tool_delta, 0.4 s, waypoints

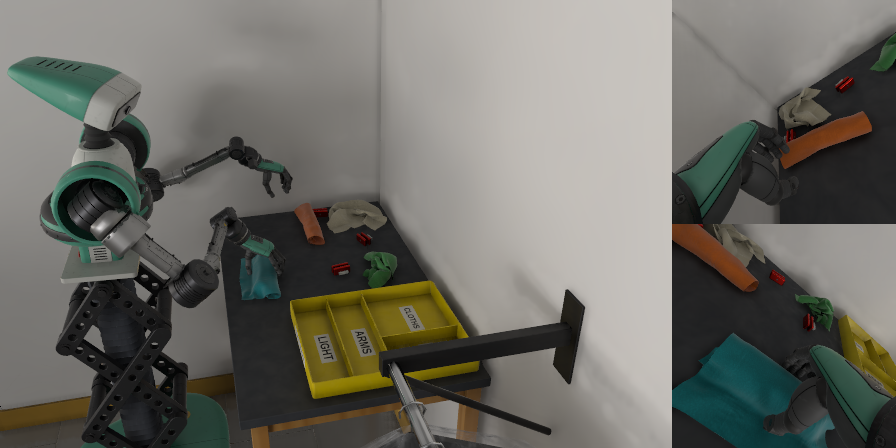R -249 1043 1684, 0 100 1, 99 0 16, 74, tips 15 2 125, 21 91 125, 4 91 125, -12 92 122, -27 92 108. L -219 926 2004, 13 99 5, -91 14 -40, 36, tips 15 -21 124, 21 -72 125, 4 -72 125, -13 -72 122, -27 -75 109. Base. Camera 1069, -1 47 88, 100 3 0

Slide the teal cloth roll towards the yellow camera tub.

R500500504500500500494t500504500i500495500m500495500r500496500l500495501 L500500499500500500499t500500500i500500500m500500500r500500500l500500500 B500500500
